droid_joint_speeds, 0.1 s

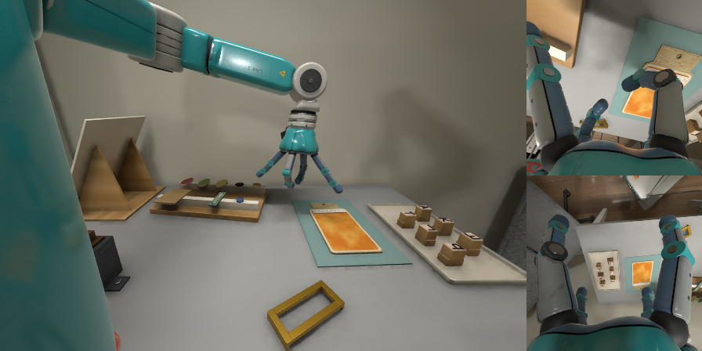R joints 103 33 -69 92 105 -97 -8, 418 -32 1057, 0 0 -100, 0 100 0, 126, tips 0 -73 123, 72 0 123, 0 72 123, -72 0 123. L joints 78 69 -83 95 -80 80 60, 460 337 878, -14 -3 -99, 93 33 -14, 29, tips 0 21 111, 94 0 111, 0 -21 111, -95 0 110. Torso joints 410. Head 49 19. Camera 138 71 1045, 62 72 -33, 76 -65 0

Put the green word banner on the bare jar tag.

[0.00, 0.00, 0.00, 0.01, 0.00, 0.00, 0.00, 0.00, 0.000, 0.000, 0.000, 0.000, 0.000, 0.000, 0.000, 0.000, 0.000, 0.000, 0.000, 0.000, -0.11, 0.64, 0.03, 0.73, -0.29, -0.05, -1.06, 0.78, 0.000, 0.000, 0.000, 0.000, 0.000, 0.000, 0.000, 0.000, 0.000, 0.000, 0.000, 0.000, 0.000, 0.00, 0.00]
